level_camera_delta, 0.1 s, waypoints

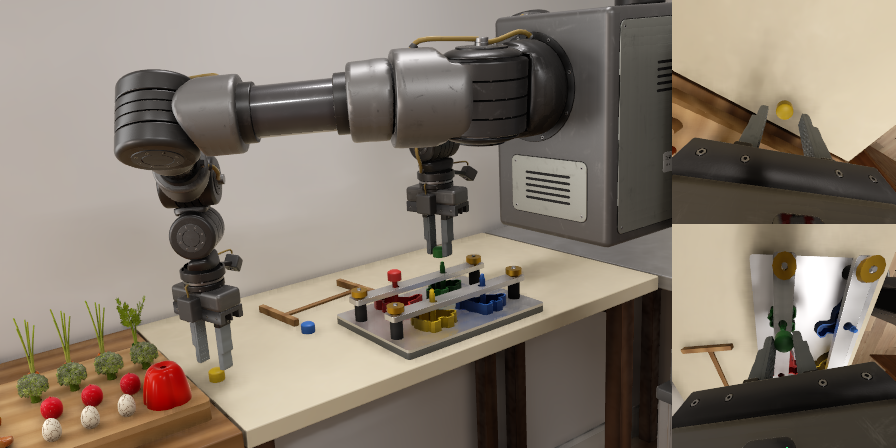R 168 395 1332, 0 100 0, 73 0 -68, 25. L -232 469 1067, 0 100 0, 78 0 -62, 44. Base. Camera 1347, -2 24 97, 100 8 0

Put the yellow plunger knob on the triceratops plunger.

R504510504500500500495 L500522500500501500500 B500500500
